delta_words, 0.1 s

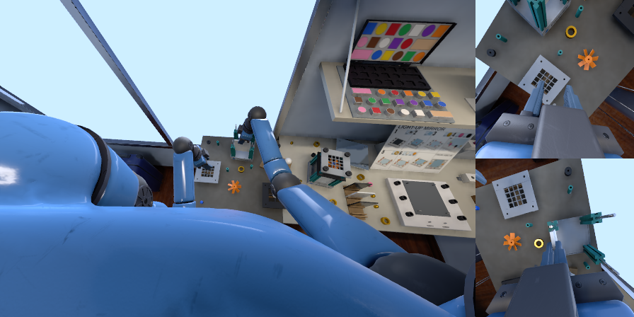R 17 731 472, -29 96 4, 15 0 99, 5. L -157 753 350, 27 96 11, 39 0 -92, 41. Base. Camera 935, 0 89 45, 100 0 0

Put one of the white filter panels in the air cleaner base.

R down 35 tipaway 0 close 5 L right 0 B500500500
